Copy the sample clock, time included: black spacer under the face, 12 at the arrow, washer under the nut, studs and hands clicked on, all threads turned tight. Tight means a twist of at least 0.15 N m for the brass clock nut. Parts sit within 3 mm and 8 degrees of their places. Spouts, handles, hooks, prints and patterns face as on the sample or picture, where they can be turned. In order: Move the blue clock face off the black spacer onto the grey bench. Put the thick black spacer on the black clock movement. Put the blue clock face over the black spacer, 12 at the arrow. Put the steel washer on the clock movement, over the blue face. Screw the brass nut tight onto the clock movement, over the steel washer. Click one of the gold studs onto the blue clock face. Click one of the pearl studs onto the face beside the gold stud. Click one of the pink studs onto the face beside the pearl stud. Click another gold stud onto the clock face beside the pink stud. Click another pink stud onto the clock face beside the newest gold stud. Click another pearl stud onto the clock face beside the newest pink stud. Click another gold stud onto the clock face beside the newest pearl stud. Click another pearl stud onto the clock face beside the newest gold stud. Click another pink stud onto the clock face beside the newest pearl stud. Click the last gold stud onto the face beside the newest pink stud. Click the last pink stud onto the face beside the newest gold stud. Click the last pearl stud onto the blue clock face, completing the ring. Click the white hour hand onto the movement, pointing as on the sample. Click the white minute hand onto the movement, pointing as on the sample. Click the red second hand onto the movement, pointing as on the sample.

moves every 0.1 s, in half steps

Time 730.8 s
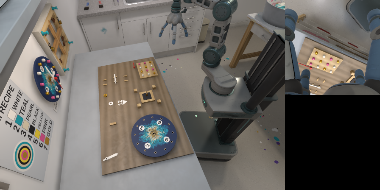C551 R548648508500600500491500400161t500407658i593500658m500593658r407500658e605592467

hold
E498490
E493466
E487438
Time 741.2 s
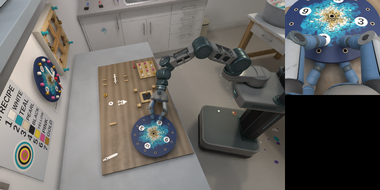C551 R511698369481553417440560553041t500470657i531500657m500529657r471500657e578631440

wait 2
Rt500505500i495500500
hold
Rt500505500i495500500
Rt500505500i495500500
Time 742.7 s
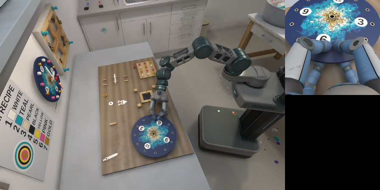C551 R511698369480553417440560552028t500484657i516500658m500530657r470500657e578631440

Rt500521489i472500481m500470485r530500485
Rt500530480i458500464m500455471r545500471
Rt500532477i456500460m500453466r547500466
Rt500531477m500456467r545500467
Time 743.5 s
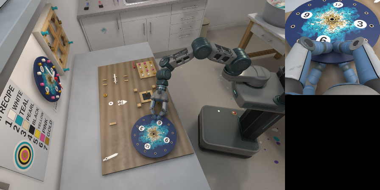C551 R511697368480548415439562549018t500487656i514500657m500524655r476500656e577633441

hold
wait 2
R500506502508500498500
R500500502498500500500
R499494502488500501500
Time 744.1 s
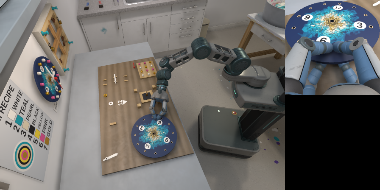C551 R511696368479543412438563546015t500488655i513500656m500522655r477500655e577634442

R499490504480500503500t500529479m500460470r541500469
R499486504477500506500
R500484506475500506500m500464473r538500471
R500478506472502505500
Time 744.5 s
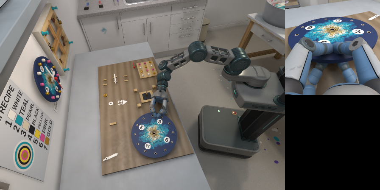C551 R511692368478524405435568533010t500490654i511500656m500519653r480500654e575641445

R499474504470502505500
R500466502470500505500i459500462m500466475r536500473
R500458500472500505500
R514458488479502505500m501468478r534499476e503502505
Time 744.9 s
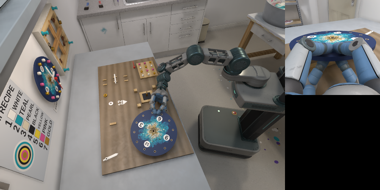C551 R511686369477507403433571521009t500489655i511500656m500518652r481500653e574648447

R532470465484508504500e513468493
R552486445492514502500e521446476
R565500430496516501500t500528479i458499461m501468478r534499476e524442457
R572508426498516500500
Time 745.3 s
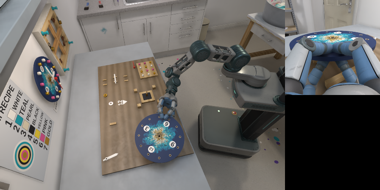C551 R522682356468500405433571523009t500489655i511500656m500518652r481500653e577639443

R571510424498516500500i458499461m501468478r534499476
R570510424498516500500i458499461m501468479r534499477
R571508422498516500500i458499461m501469479r534498477
R569508423498518500500i458499460m501469479r534498477
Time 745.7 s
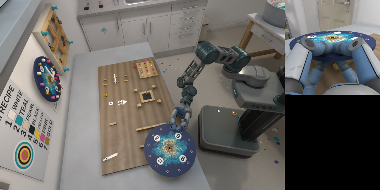C551 R537684341456501410437571531009t500489655i511500656m500518652r481500653e582631428

R571508422498518500500i458498460m502469479r534498477
R569510423498518500500i458498460m502469479r534498477
R569508423498518500500t501529478i458498460m502469479r533498477
R569508423498518500500t501529478i458498459m502469479r533498477
